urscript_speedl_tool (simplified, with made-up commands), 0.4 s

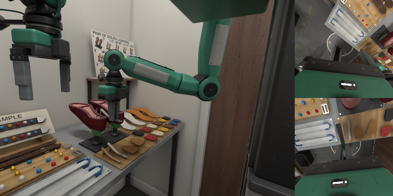R -120 174 527, -1 100 0, 54 0 84, 11. L -227 52 335, 0 100 0, 7 0 100, 110. Base. Camera 353, 1 18 98, 100 -5 0

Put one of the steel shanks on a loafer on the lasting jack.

right: speedl(in_tool([0.173, 0.047, -0.074, 0.00, 0.00, 0.00]), a=5)
right: rq_move(255)
left: speedl(in_tool([0.000, 0.000, 0.000, 0.00, 0.00, 0.00]), a=5)
left: rq_move(0)
set_base([0.000, 0.000, 0.000])
